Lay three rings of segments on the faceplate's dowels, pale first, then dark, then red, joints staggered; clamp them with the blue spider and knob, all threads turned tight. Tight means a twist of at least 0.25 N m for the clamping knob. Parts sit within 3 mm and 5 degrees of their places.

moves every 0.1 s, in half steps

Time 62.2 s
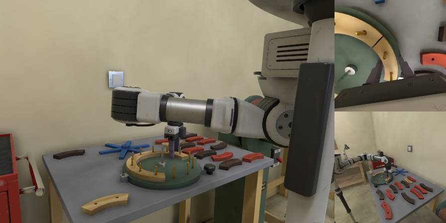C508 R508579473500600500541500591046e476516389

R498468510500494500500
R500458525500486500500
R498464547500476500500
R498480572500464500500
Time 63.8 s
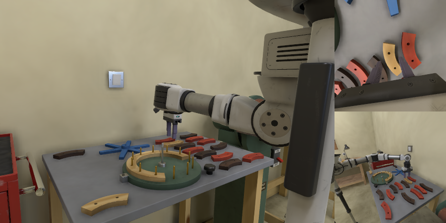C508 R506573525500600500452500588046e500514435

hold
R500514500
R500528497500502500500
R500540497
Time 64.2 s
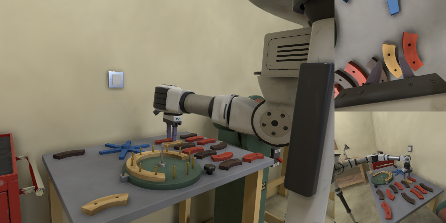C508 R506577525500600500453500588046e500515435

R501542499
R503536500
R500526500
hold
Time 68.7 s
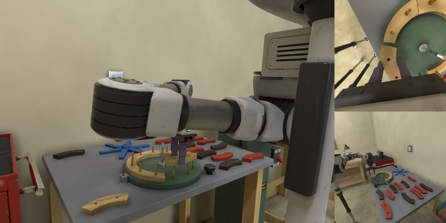C508 R510566422500600500453500588037e481511336

R500518500
R500522500
R500528500e499518504
R500532500e499522504
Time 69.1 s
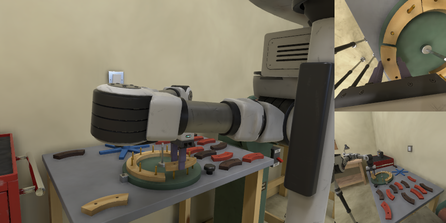C508 R509571422500600500453500588037e481513336

R501534499
R501534499
R500530500
R500524500
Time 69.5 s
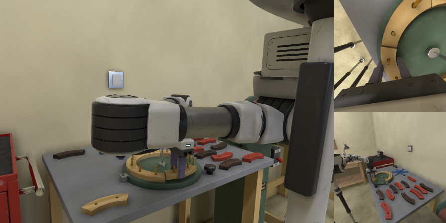C508 R510578422500600501453499588037e481517336

R500514500
hold
hold
R500504500500500500513
hold
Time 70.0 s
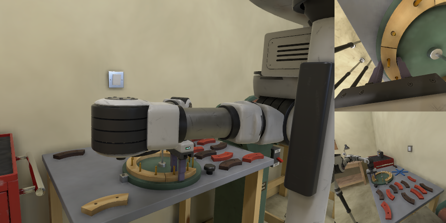C508 R510580422500600500453500588037e481518336

hold
hold
hold
R501498499
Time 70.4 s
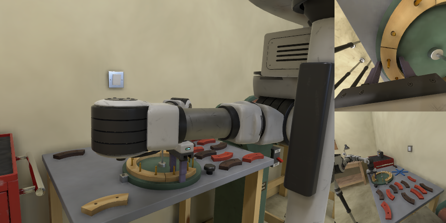C508 R510580422500600500453500588050e481518336

R499490499
R494478497
R485458490
R466434477
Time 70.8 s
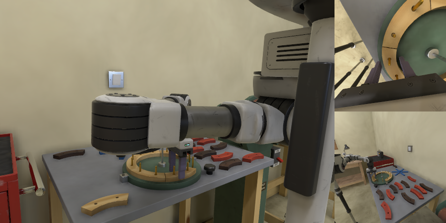C508 R508576421500600500453500588050e482515335

R443430461500498500500
R420446447500494500500e542488428
R405468437500494500500e546506427
R395488429499494501500
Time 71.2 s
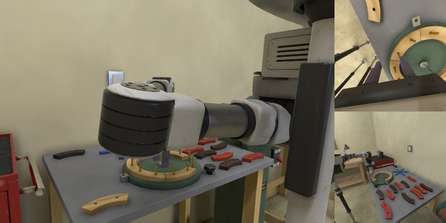C508 R493564411500600501450500587050e490512320

R392502426499494501500
R391510425500494500500
R398524432500494500500
R412542441499494501500
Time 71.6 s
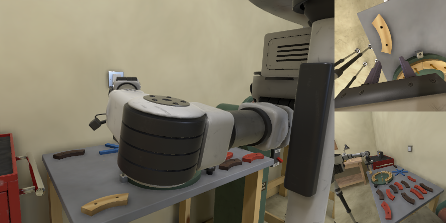C508 R470566395501600501447500585050e498516310

R433548457
R457540473
R476526484
hold
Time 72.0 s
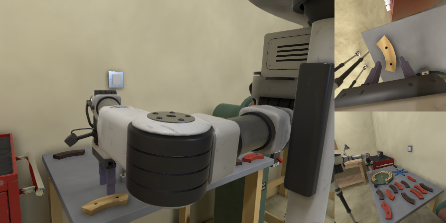C508 R460573389500600500445500584050e500520308

hold
hold
hold
R500514500500498500500
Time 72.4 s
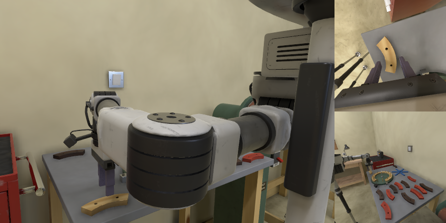C508 R460574388500600500445500584050e500520308

R500526500
R500536503500498500500
R499540501500498500500
R500536500
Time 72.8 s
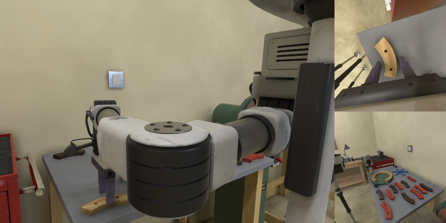C508 R459581389500600500444500583050e500523308

R501526499
hold
R500504500
hold
hold
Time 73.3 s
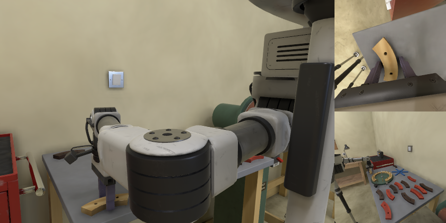C508 R460585388500600500444500583050e500525308

R500498500500500500460
R500498500500500500460
R500500500500500500460
hold
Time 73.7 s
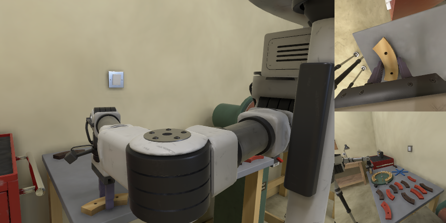C508 R460584388500600500444500583039e500525308

R500500500500500500461
hold
R500498500
R501488501500502500500
R506474506500506500500
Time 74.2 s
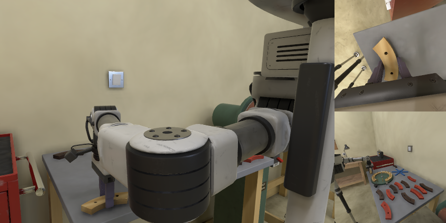C508 R460583388500600500444500583037e500524308

R515450516500514500500e493484507
R529430527500526500500e487472510
R547416546500544500500
R564412560500558500500
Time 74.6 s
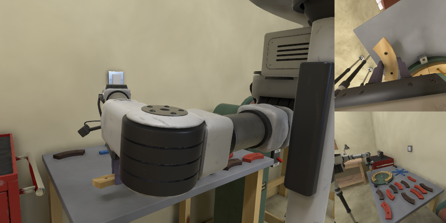C508 R466570394500600500461499592037e498518310

R577418573500570500500
R584430580500576500500
R587454583500580500500
R587476583500580497500
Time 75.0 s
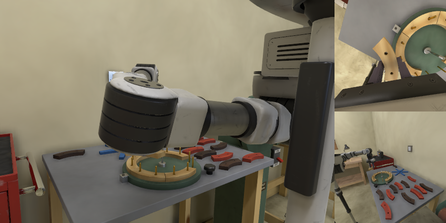C508 R485555413499600500522500597037e489510322

R587492583500578497500
R587498583500578500500
R588500582500580500500
R585500582501580499500
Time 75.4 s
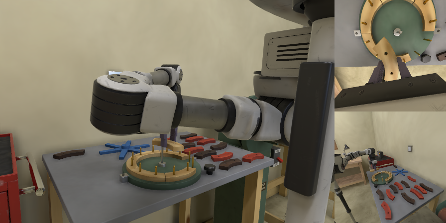C508 R501554428500600500567501574037e479510342

R585508582501578499500
R582520579500574500500
R571536567500564500500
R556546554501552499500
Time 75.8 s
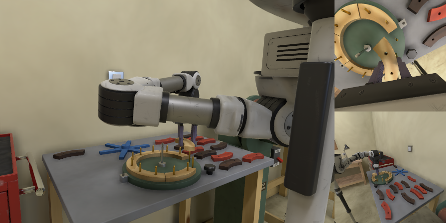C508 R520560446500600499597500524037e474511367

R539540537503536500500
R524528522503522500500
R510512510
R503504503500502500500
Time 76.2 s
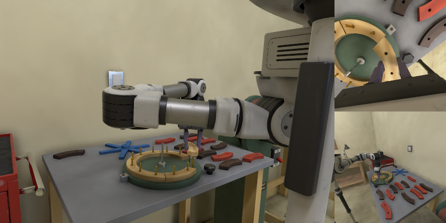C508 R524565450500600501599500510037e474515375

hold
hold
R500502500
R499506501500498500500
R499510501
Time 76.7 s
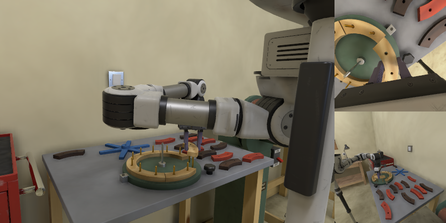C508 R524565450500600500599500510037e474515376

R500514500
R501518499
R500522500
R501528501
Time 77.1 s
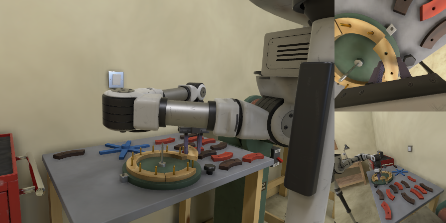C508 R524569450500600500599500511037e474517376

R501532501
R500534500
R501534499
R500530500
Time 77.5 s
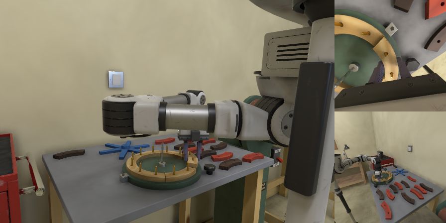C508 R525576450500600500599500511037e474520376

R500524500
R500514500
hold
hold
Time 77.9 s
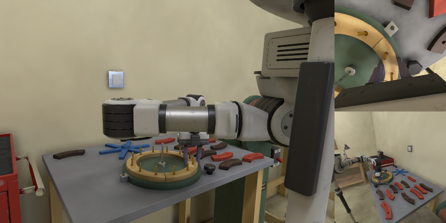C508 R525579450500600500599500511037e474522376

R500502500500500500513
hold
hold
hold
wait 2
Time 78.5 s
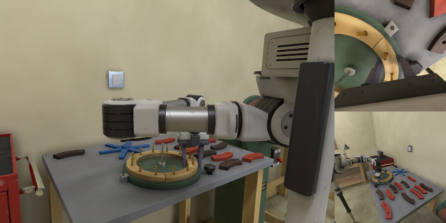C508 R525580450500600500599500511050e474522375

R500492500
R500482500
R504462507500494500500
R512438519500484500500
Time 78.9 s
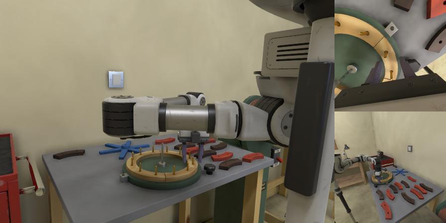C508 R525576451500600501599500512050e474520376

R522430534500468500500e506468552
R533438554500452500500e510468574
R546456573499436499500e520466598
R555476588499422499500
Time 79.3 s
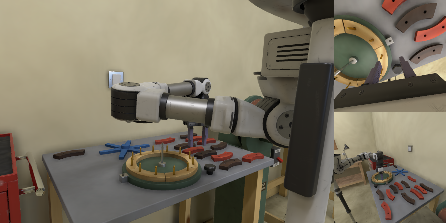C508 R530564459500600500592500538050e476512391

R561492597500414500500
R562500598501410501500
R562502598500410500500
R562502598501410499500
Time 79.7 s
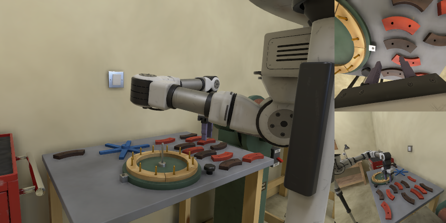C508 R545562482500600499545501589050e486507415

R561502600503410500500
R561502600501410501500
R560508598501412501500
R561520597503412500500
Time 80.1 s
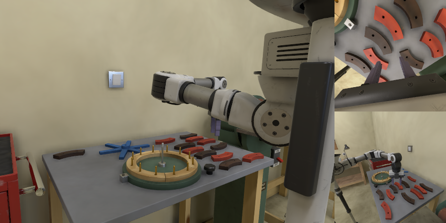C508 R558562503500600499482501598050e501505434

R555536588503420500500
R546550576501432499500
R532552556500450500500
R519540537501466501500
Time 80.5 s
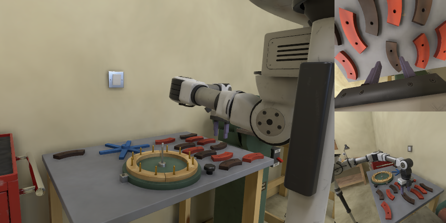C508 R568571519500600499437501578050e515509446

R510524521503482500500
hold
R499502501500498500500
hold
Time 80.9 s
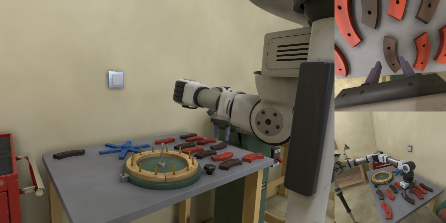C508 R570574521500600500430500572050e517510448

hold
R499514499500498500500
R499528499500496500500
R499540499
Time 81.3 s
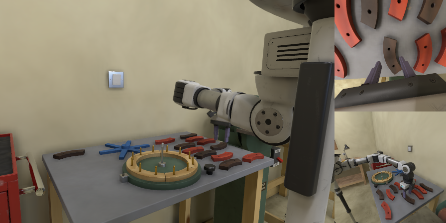C508 R570576521500600500429500571050e517512448

R500542500
R500536500
R500524500
R500514500
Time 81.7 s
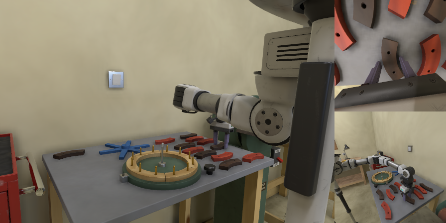C508 R569584521500600500429500570050e517515449

hold
hold
hold
R500500500500498500460
R500500500500498500460
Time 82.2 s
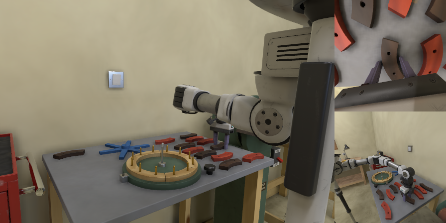C508 R569584521500600500429500570050e517516449

R500500500500500500460
hold
hold
R500500500500500500462
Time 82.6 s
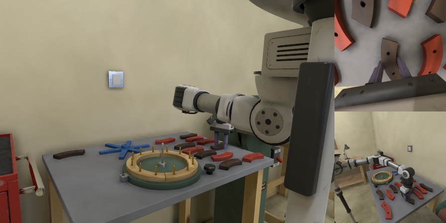C508 R569584521500600500429500570037e517516449

hold
hold
R499492499
R499480496
R492458486500498500500
